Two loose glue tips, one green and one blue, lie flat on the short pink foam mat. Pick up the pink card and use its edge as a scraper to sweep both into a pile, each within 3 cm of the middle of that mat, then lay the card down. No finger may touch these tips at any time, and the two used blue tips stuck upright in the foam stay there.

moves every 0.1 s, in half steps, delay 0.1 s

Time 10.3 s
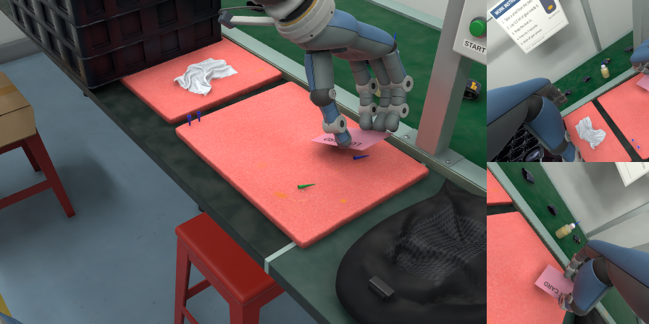C540 R549633433526590465575504566047t526537697i537610699m507611700r478606694e431495426 L465593508500600500420500440154t526517696i537333699m507332700r478331694e351460513

R554508438479498480500e488600530
R533518465487498487500e495586519
R511516487
R501510497
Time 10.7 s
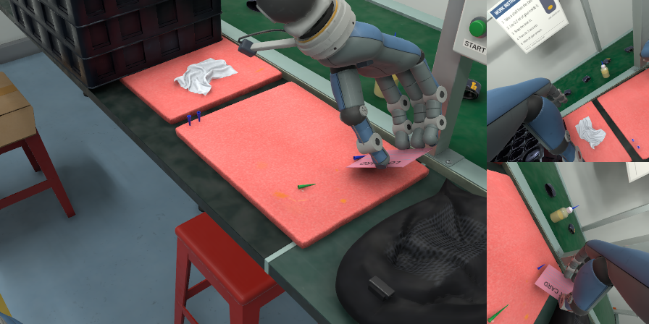C540 R558635423534583456574505567047t526537697i537610699m507611700r478606694e429506430 L465593508500600500420500440154t526517696i537333699m507332700r478331694e351460513

hold
hold
hold
R495498499499500498500
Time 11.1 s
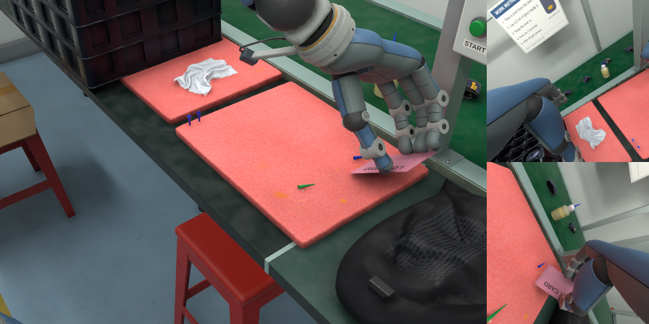C540 R559636423535582456574504567047t526537697i537610699m507611700r478606694e428508431 L465592508500600500420500440154t526517696i537333699m507332700r478331694e351460513

hold
hold
hold
R488500512500498500500
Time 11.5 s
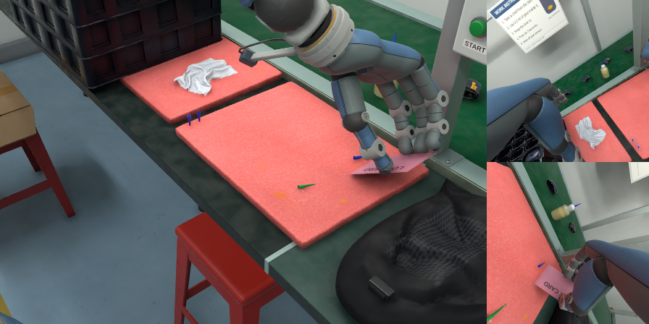C540 R559636423536582455574504567047t526537697i537610699m507611700r478606694e427509432 L465593508500600500420500440154t526517696i537333699m507332700r478331694e351460513

R479502524500494500500
R473504537500484500500
R470502543500472500500e489518509
R470498543498460501500e498508501
